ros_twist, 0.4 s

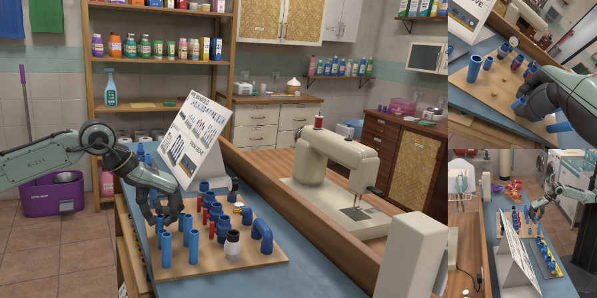R 436 -263 51, 4 -3 -100, 71 -70 5, 16, tips 20 38 149, 31 74 150, 8 73 150, -13 49 80. Camera -170 -747 500, 84 44 -32, 48 -88 6

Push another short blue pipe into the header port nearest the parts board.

twist: {linear: {x: 0.000, y: 0.000, z: 0.000}, angular: {x: 0.00, y: 0.00, z: 0.00}}
gripper: {position: 0.000}
thumb: {thumb_x: 0.002, thumb_y: 0.026, thumb_z: -0.009}
index: {index_x: -0.001, index_y: -0.010, index_z: -0.004}
middle: {middle_x: 0.000, middle_y: -0.011, middle_z: -0.006}
ring: {ring_x: 0.000, ring_y: 0.000, ring_z: -0.008}
